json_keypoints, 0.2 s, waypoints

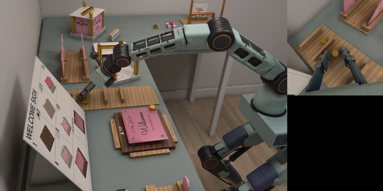R 798 -183 33, 50 -36 -79, -58 -82 1, 38. Base. Camera 823 893 761, -21 -80 -57, -97 21 6
{"arm": {"points": [738.4, -139.8, 127.3, 814.9, -159.8, 32.5, 781.5, -207.0, 33.1]}, "base": [0.0, 0.0, 0.000]}

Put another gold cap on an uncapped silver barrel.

{"arm": {"points": [738.3, -139.3, 127.8, 807.5, -169.8, 33.2, 789.0, -195.8, 33.5]}, "base": [0.1, -0.1, 0.000]}
